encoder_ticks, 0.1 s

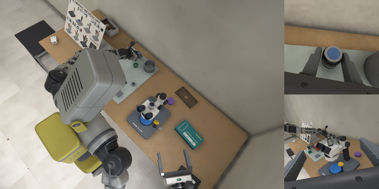R joints 122 140 -113 122 -29 73 -77, 253 -348 360, 55 83 -7, 83 -56 -1, 110. L joints 50 36 -69 49 -133 16 26, 672 341 45, 79 -5 -62, -6 -100 0, 40. Torso joints 454. Base. Camera 45 -296 1170, 33 28 -90, 75 -65 7
3433,3645,758,3435,1718,2878,1173,110,2622,2463,1261,2606,531,2230,2340,40,454,0,0,2048

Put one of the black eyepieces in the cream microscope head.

3433,3645,758,3435,1718,2878,1173,110,2622,2463,1261,2606,531,2230,2340,25,454,0,0,2048
